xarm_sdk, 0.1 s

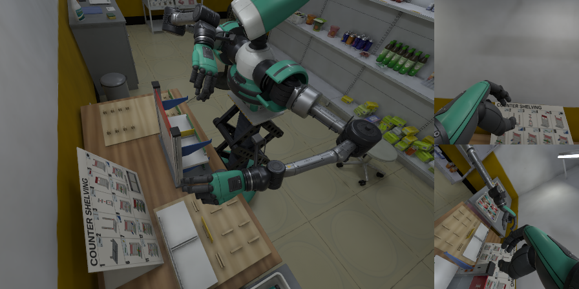R 385 192 1210, 37 9 -93, 10 99 13, 22, tips 15 28 124, 24 65 125, 6 65 125, -10 40 66, -21 39 59. L 504 417 1111, 64 -57 -51, -75 -35 -56, 32, tips 15 -24 124, 23 -72 126, 6 -70 125, -10 -40 66, -21 -39 60. Base. Camera 605 677 1582, -35 -56 -75, -89 44 9
right.set_servo_cartesian([385.2, 191.6, 1210.3, 171.8, 20.9, 171.5])
right.set_gripper_position(198)
right.move_thumb(14.6, 27.8, 124.4)
right.move_index(23.7, 65.3, 125.4)
right.move_middle(5.8, 65.0, 125.0)
right.move_ring(-9.8, 40.2, 65.7)
right.move_little(-21.4, 39.0, 59.1)
left.set_servo_cartesian([504.3, 417.1, 1111.0, -132.1, -40.9, -101.0])
left.set_gripper_position(283)
left.move_thumb(15.4, -24.1, 124.5)
left.move_index(23.3, -71.7, 125.6)
left.move_middle(6.0, -70.3, 125.1)
left.move_ring(-9.6, -39.7, 66.0)
left.move_little(-21.4, -38.9, 59.8)
base.move(0.0, 0.0, 0.0)

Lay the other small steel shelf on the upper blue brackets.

right.set_servo_cartesian([381.4, 158.2, 1260.4, 169.8, 19.8, 168.0])
right.set_gripper_position(200)
right.move_thumb(14.6, 27.9, 124.4)
right.move_index(23.7, 64.8, 125.1)
right.move_ring(-9.8, 40.2, 65.9)
right.move_little(-21.6, 39.1, 59.1)
left.set_servo_cartesian([548.9, 438.1, 1082.2, -139.1, -47.5, -85.9])
left.set_gripper_position(251)
left.move_thumb(15.4, -24.7, 124.0)
left.move_index(23.3, -69.9, 125.1)
left.move_middle(6.0, -68.3, 125.1)
left.move_ring(-9.7, -39.7, 66.2)
left.move_little(-21.1, -38.9, 60.0)
